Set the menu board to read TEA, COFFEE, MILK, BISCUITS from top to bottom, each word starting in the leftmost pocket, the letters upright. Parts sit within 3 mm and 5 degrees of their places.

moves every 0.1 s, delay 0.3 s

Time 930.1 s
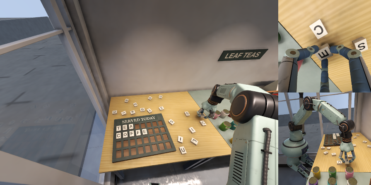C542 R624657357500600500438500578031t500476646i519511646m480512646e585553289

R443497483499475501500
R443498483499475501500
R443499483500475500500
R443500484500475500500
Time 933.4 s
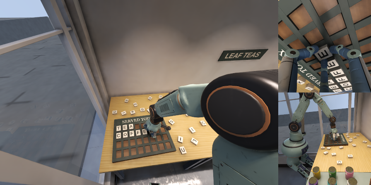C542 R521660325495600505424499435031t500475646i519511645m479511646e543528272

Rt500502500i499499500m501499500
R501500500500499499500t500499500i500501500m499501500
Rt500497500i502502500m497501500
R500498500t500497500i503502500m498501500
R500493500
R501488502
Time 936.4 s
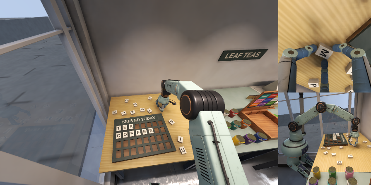C542 R549665380500600500407500464043t500471646i526515646m475515646e552562302

hold
R500501500t500504500m504498500
Rt500504500i497498500m504498500
Rt500504500m504498500
Rt500499500i500501500m501500500
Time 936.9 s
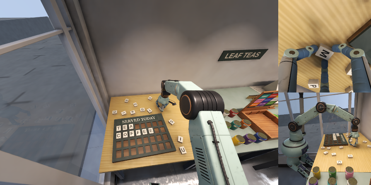C542 R549665380500600500407500464036t500474646i523513646m477513646e552562302

Rt500503499i496498499m505497498
Rt500506498i491495497m509495496
Ri493496497m507496497
Rt500505498
R500493500m507496497
R500482500i493497498
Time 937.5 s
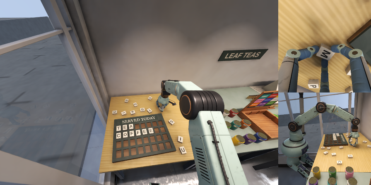C542 R549665380500600500407500464032t500477646i522512646m480512646e552562302

R495475496501502500500
R487475488500508500500i493496497m508496497
R476478477500515500500
R464485467500522500500t500505498i492496497
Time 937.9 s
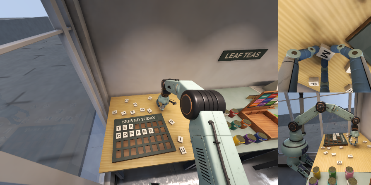C542 R549660380500600500406500465031t500477646i522512646m480512646e551558300

R457491461499526500500t500506498i491496497m509495496
R456496459499527500500t500507497i490496496m510495495
R456499459499528501500
R456499459499528501500m510495496
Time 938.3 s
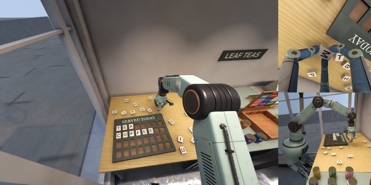C542 R539652370500600501401500486031t500477646i522512646m480512646e547548293

R455499459500528501500
R455500459500528501500
R456500459499527502500
R456501459500528503500
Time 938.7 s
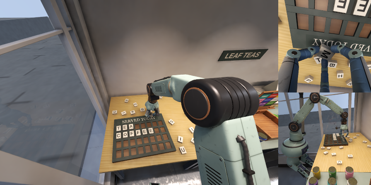C542 R519651352500600500404500527031t500478646i521512646m480512646e540538283

R455501458500528503500
R456501459500528503500
R456502459500528503500
R456503459500527504500
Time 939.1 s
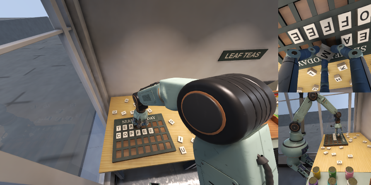C542 R497651331499600502427498569031t500478646i521512646m480512646e532530273

R458504461500526504500
R465505467499523503500
R473506475499517503500
R483507484499511502500
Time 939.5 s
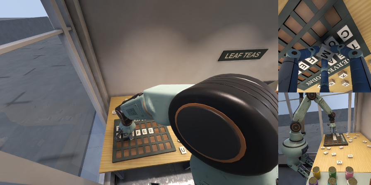C542 R478652313496600504462494592031t500478646i521512646m480512646e525528266

R492505492499506501500
R497502497
hold
R500500501500500501500
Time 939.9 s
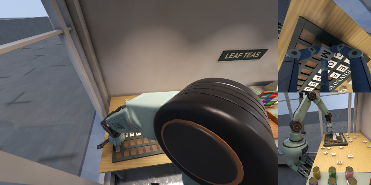C542 R468654303494600505483494598031t500478646i521512646m480512646e520529265

hold
hold
R501506501
R502513502499501499500
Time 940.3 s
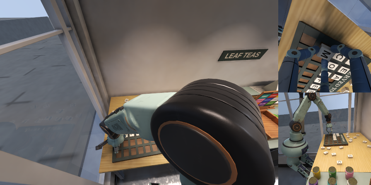C542 R467655303493600505485494599031t500478646i521512646m480512646e520529265

R501512502
R501507500t500506498m511496496
R502504499
R502503499
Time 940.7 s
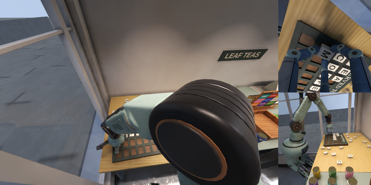C542 R467658303494600504485496599031t500478646i521512646m480512646e519531267

R501503499
R500503500
hold
hold
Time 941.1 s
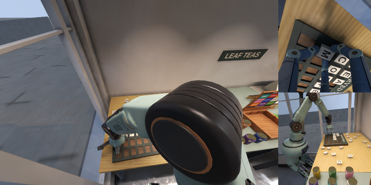C542 R468660303494600504485495599031t500478646i522512646m481512646e518531267

Rt500503499i494498498m505497498
R500501500500499500500t500499500i500499500m501500500
R500500500t500498500i502501500m498501500
R500499500t500495500i503502500m497502500
R500494500m497502500
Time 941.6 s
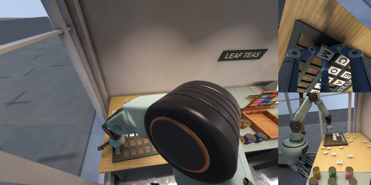C542 R468660303494600504485496599031t500478646i522512646m480512646e518531267

R500488502500499500500t500498500i502501500
R500486510500496499500t500498500i500500501m498501500
R500487522500492498500t500498500m498500500
R499489537499486497500t500498501
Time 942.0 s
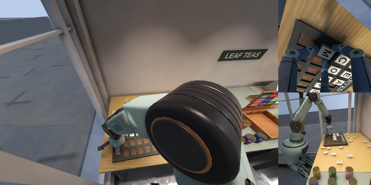C542 R468658303494600504484496599039t500473646i525514646m477514646e520530266

R498491548498481496500
R499495553499480496500
R499498553500479497500t500499500i500501499
R499499553500479499500
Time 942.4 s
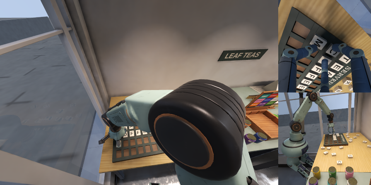C542 R468653315497600502468498595041t500471646i525514647m475514646e519534272

R499500553500479500500i501501500
R499502553501479500500
R499503552501480500500
R499507547501482500500
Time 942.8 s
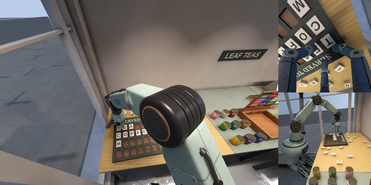C542 R467652339500600499440501580042t500470647i525515646m475514646e515547283

R499511538501485500500
R499512527501490500500
R499511516501494500500
R499506507
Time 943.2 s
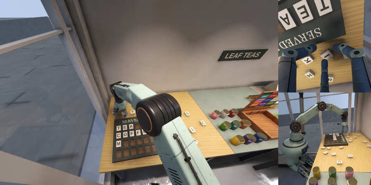C542 R467654360500600499420501560043t500470647i526515647m475514646e512564293

hold
R500500500
hold
R500502500
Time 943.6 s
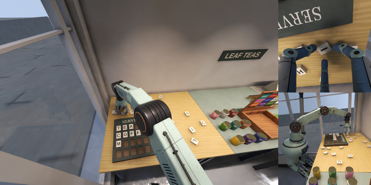C542 R466658366500600500415501553043t500470647i526515647m475514646e511570296

R500509501
R501516502
R501516502500499500500
R501511501
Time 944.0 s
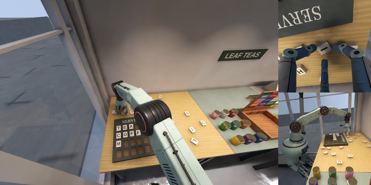C542 R466659366500600500415500553043t500470647i526515647m475514646e511571296

R500505500
hold
hold
hold
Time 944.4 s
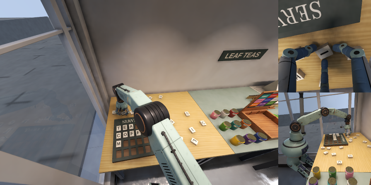C542 R467665367500600500415500553043t500470647i526515647m475514646e511574297

Rt500505500i495497500m504498500
hold
Rt500505500i495497500m504498500
Rt500505500i495497500m504498500
Rt500502499i497498499m502498499
